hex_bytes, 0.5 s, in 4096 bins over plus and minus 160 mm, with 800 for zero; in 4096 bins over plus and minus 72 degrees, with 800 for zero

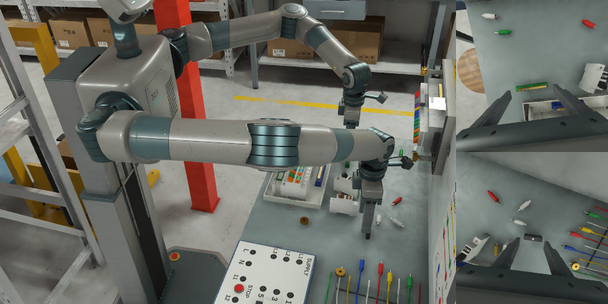R 296 923 859, -1 100 1, -17 1 -99, 64. L 325 914 1191, -1 100 0, -28 -1 -96, 112. Base. Camera 977, -6 61 79, 100 9 0

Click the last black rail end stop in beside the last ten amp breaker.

8008008008008008007FF7FD80083B8017F87FB1A0800800800
